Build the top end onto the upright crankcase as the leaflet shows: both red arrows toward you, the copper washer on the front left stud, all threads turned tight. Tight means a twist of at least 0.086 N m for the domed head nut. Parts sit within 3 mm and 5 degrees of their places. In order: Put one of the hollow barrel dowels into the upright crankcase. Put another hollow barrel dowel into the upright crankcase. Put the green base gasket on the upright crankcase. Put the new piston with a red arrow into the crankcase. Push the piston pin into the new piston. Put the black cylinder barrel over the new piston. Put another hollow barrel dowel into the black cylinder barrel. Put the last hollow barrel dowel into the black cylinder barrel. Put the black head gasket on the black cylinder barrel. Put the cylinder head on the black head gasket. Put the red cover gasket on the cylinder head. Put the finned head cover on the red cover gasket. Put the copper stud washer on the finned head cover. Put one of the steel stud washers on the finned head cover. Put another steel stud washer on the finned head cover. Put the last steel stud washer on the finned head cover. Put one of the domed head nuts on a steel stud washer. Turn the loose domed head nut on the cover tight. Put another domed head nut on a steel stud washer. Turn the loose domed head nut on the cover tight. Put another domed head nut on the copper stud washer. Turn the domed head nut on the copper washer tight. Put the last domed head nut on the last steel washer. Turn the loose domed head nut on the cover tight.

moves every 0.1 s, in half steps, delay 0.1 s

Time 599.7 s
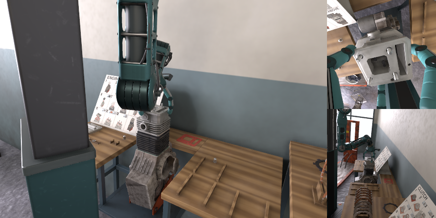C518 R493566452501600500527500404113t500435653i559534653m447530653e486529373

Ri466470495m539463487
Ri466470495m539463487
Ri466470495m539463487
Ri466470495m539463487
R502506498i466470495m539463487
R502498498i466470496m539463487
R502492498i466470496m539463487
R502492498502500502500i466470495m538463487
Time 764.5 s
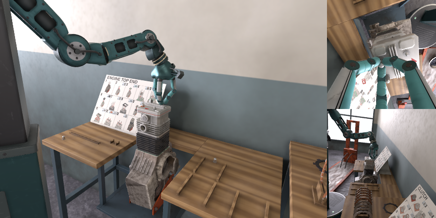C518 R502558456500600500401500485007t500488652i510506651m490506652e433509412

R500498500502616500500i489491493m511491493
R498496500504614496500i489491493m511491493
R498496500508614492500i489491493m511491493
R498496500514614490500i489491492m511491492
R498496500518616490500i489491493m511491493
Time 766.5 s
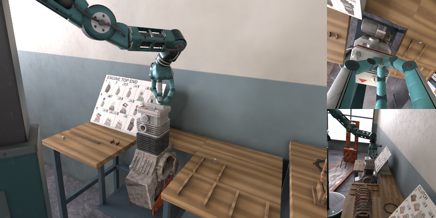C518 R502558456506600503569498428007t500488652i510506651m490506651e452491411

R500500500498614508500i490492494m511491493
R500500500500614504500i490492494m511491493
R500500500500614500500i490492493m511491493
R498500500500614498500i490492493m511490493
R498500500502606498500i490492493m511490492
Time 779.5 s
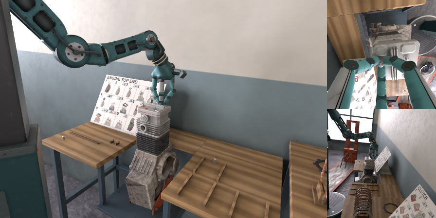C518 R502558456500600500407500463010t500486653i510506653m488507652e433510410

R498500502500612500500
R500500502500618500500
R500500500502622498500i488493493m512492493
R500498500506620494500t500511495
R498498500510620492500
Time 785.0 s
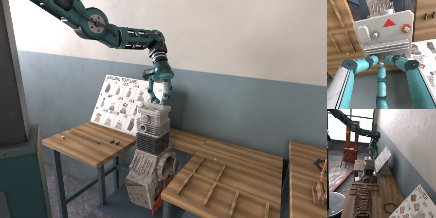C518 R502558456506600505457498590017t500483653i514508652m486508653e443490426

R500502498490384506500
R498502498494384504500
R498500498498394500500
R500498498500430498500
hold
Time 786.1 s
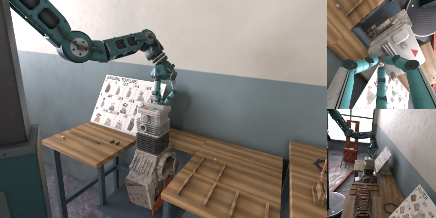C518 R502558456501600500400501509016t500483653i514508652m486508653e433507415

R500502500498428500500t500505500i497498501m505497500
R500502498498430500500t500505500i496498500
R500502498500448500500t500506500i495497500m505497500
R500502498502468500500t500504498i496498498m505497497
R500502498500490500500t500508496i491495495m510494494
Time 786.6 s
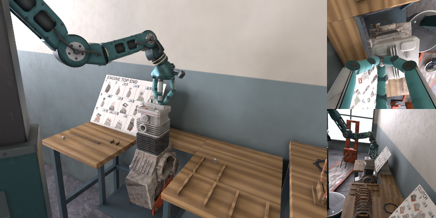C518 R502558456501600499406500465010t500487654i512507653m489507654e433510410

R498504498500540502500t500511493i487492491m515491490
R498502500500588502500t500512493
R498502500500614500500
R498500500500620500500
R498500500502620498500t500511495
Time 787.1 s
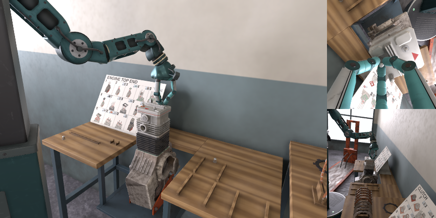C518 R502559456500600500400500509007t500488652i510506652m490506652e434507415

R498500500504618496500
R498500498510618492500
R498498498514618490500
R496498498520618492500
R496498498522618494500
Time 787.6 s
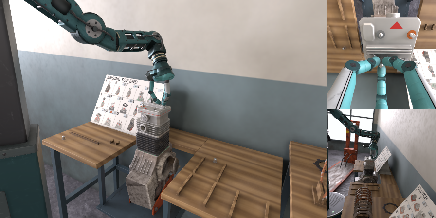C518 R501559456507600505459498591007t500488652i510506652m490506652e442492425

R498498498526616497500
R498496496526616499500
R498496498526616503500
R500496498526616509500i489493494m514490491
R500498498524614515500i488493493m515490490
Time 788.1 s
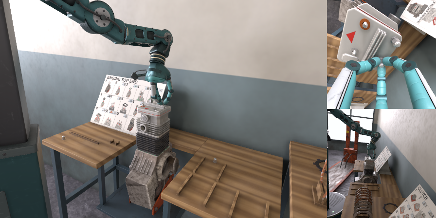C518 R501559456520597512558478578007t500489652i510506652m489506653e449485423

R500498500522614517500
R500498500518616520500m514491491
R502498500515616524500
R502498500509616524500
R502500500505616524500
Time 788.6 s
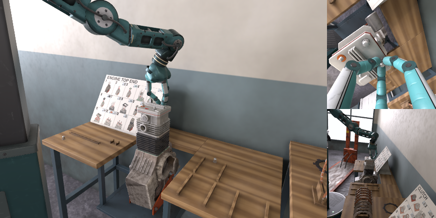C518 R501559456516598510598486486007t500489652i511506653m490506652e453486415

R502500500503618522500
R502500500498618518500
R502500500498618514500
R500502500498618508500
R500502498500620502500
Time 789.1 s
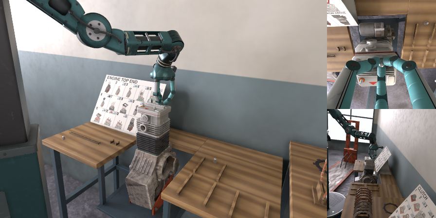C518 R502559456502600500538500407007t500488652i511506652m490506652e449497409

R498500498500620498500
R498500498500620498500
R498502498500612498500t500511494m512492492
R500500500500572496500
R500500500500528496500
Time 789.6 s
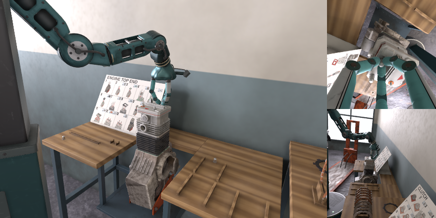C518 R502559456499600500439499421007t500488653i510506652m491505652e436509407

hold
Rt500509495i489494494m510493494
Rt500507497i492495496m508495496
Rt500502499i497498499m503498499
R500498498498488500500t500499500i501500500m500500499
R498498498498450500500t500499500m499500500
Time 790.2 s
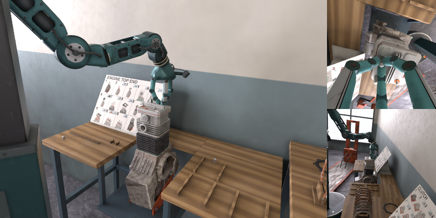C518 R502559456500600500429500429008t500487653i511506652m490506652e434510407

R500498498500408500500t500499499i502501499m499501499
R500498498500386500500t500499500m498501500
R502498500500382500500t500499499i502501500m498501500
R502498500502382498500t500499499i502501500m498501500
R502498500504382494500
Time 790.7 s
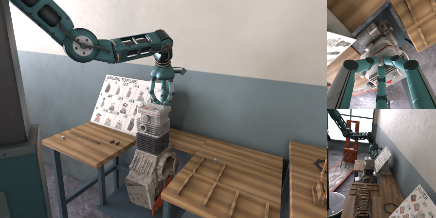C518 R501559455501600499498499400014t500484653i513508652m488507652e443504407

R500498498504382488500
R498498498504382482500m498501501
R498498500501382478500
R498498500497384476500m498501501
R498498500493384476500
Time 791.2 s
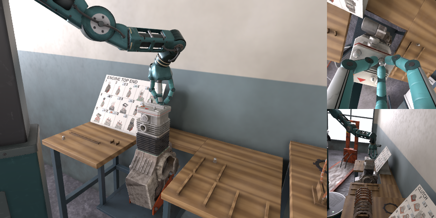C518 R501558455511599506586494449016t500483652i515508652m487507652e453489412

R496500500489384476500
R496498502486384478500
R498500502482386480500
R500498500478386485500
R500500498474386489500
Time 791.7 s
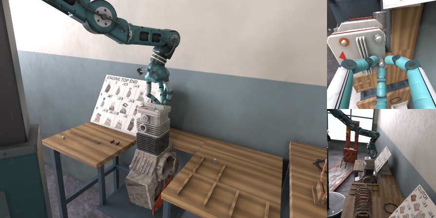C518 R501558456520597514584476549017t500484652i515509652m486508652e451485420

R502500500474384493500t500499501
R502500500474392497500
R500500500482430498500
hold
R500500498498496500500
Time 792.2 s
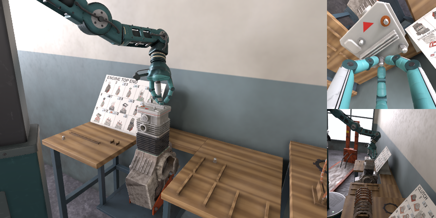C518 R501558456514599510510489599016t500484652i515509652m486508652e446487425

R500500498
hold
hold
R500500500492464502500t500502500i498499500m502499500
R500502502486430504500t500504500i496498500m504498500
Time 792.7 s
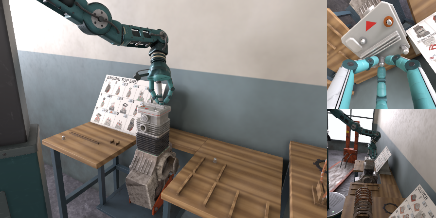C518 R501558456514599509508490599016t500484652i515509652m486508652e446486426

R500502502486428504500t500504500
R500502500490448502500t500504500i496498500m504497500
R500502500494468502500t500499500i496498500m500500499
R498502500498490500500t500501499i499499499m503499498
R498502500508536496500t500505498i495497497m507496496
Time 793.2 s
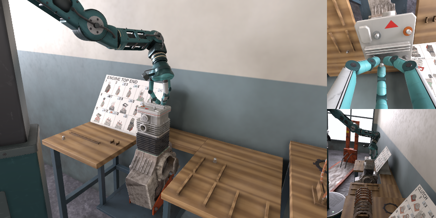C518 R501559456507600505460498592010t500487653i511506653m488507653e442491425

R498502500516580494500t500507497i493496495m510494495
R498500498522604496500i494496496
R498498498524608497500
R498498498524606501500i494497497
R498498498524606503500m508495496
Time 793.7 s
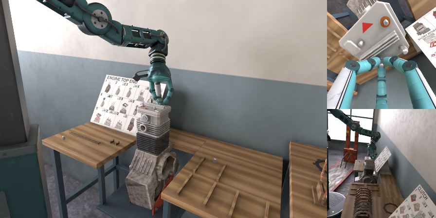C518 R501559456516598511523485596008t500488652i510506652m489507652e446486425

R500498498524606509500
R500498498522604513500t500505498i494496497m508495496
R500498498520604516500t500506497i492495495m510494494
R500498500516606520500t500507496i490494494m511493493
R502500500514606522500
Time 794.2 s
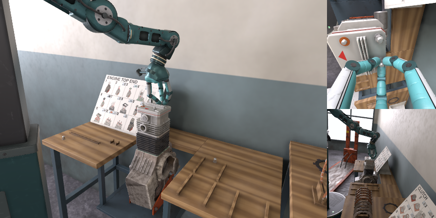C518 R501559456520597513591477534007t500489652i510506652m489506652e452485419

R502500500510606522500m511493494
R502500500506606522500m510494494
R502500500504608522500
R502502500500608520500
R502502500498608518500
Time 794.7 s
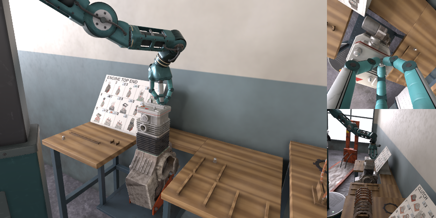C518 R502559456509599505581495442007t500488652i510506652m490506652e453489412

R500502500496608512500
R500502500498602508500
R498502500500566504500
hold
hold
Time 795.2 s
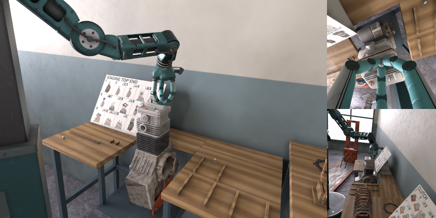C518 R502559456500600500510500401007t500488652i510506652m490506652e445501407

Rt500509496m509494495
R498500498498504498500t500510495i488492493m511493494
R498500498498520498500t500514493i485490490m515490491
R498502498500538500500i484490490m515490491
R498500498500546500500i484490490m515490491
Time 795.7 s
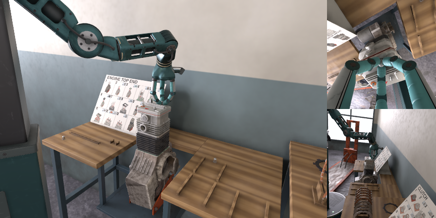C518 R502559456500600500503500400007t500488652i510506652m490506652e444503407

R498500498500548500500i484490490m515490491
R498502500500550498500i484490490m515490491
R498502500500550498500i484490490m515490491
R498500498500550498500i484489490m515490491
R498502498498550500500i484489489m515490490
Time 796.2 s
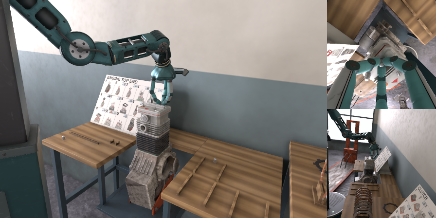C518 R502559456500600500462500408007t500488652i510506652m490506652e438508406

R498502500498550500500i484489489m515490490
R500502500500546500500i484489489m515490490
R500500500500530498500i484489489m515490490
Ri484489489m515490490
Rt500515492i484489489m515490490
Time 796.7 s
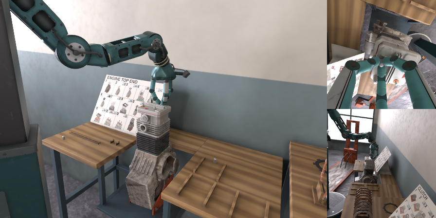C518 R502559456500600500430500428008t500487652i511506652m490506652e434510407

R500502498500502500500i484488489m515490491
Rt500511494i488491492m511492493
R500500498t500504498i496497498m504497498
Rt500499500i501500500m499500500
R500500500t500499500i501501500
Rt500499500i501501500m498501500
Rt500499500i502501500m498501500
Rt500495500i505503500m494503500
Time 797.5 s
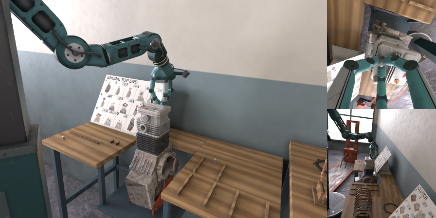C518 R501559456500600500429500429013t500485653i513507652m488507652e434510407

Rt500492499i507504500m493504500
Rt500494499i505503500
hold
R500498500
R498490498
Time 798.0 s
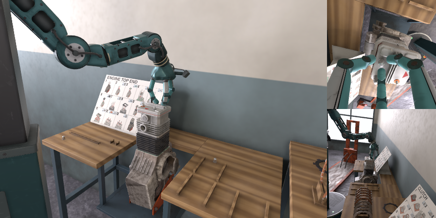C518 R502559456501600500429500429027t500477652i518511652m481511652e434510407

R498480498
R500466498
R500458500
R500462502
R500474502
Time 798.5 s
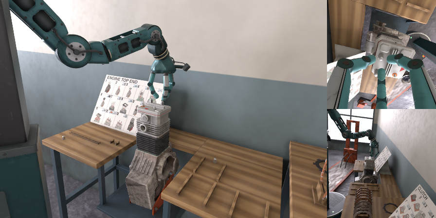C518 R501552456501600500429501429028t500477652i519511652m481511652e435509408

R500486500
hold
hold
hold
R488498510500494500500
R473498525500486500500
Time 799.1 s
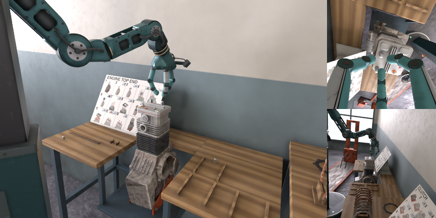C518 R501549456501600500429500429028t500477652i519511652m481511652e436509408

R447498545498474500500
R425502560498464500500
R406510570500456500500
R396520570500452500500
R389534565500452502500
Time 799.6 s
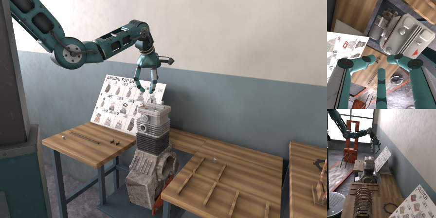C518 R484550469501600499453500412028t500477652i519511652m481511652e429511412

R387542559500450502500
R387548551500452502500
R385550545500452502500
R383554539502450502500
R383554531502450500500
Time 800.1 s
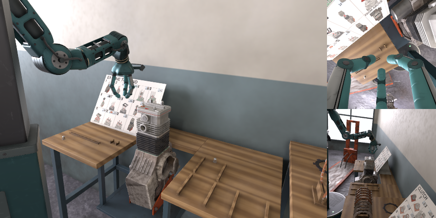C518 R454562483500600499496499400028t500477652i519511652m481511652e416516414

R378554523500450500500
R378552517500450502500
R378554509500448502500
R380556501500448502500
R382558495500448502500
